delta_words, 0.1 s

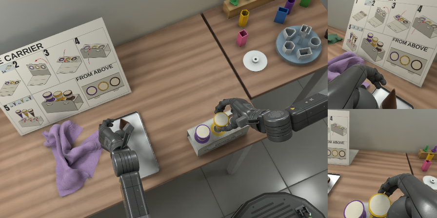R 114 1079 380, -53 84 -12, -17 3 98, 43, tips 15 17 124, 24 76 125, 6 74 125, -10 43 56, -22 42 51. L -237 1153 390, 22 76 61, 94 0 -34, 51, tips 15 -14 124, 24 -79 125, 6 -80 125, -10 -40 66, -22 -39 60. Base. Camera 2067, -6 93 36, 100 7 0

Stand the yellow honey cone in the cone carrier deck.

R down 22 near 1 tipaway 0 close 15t501512498i499494499m500494498r500500500l500500500 L right 5 down 18 away 15 tipaway 0 close 1t500500500i500500500r500500500l500500499 B500500500
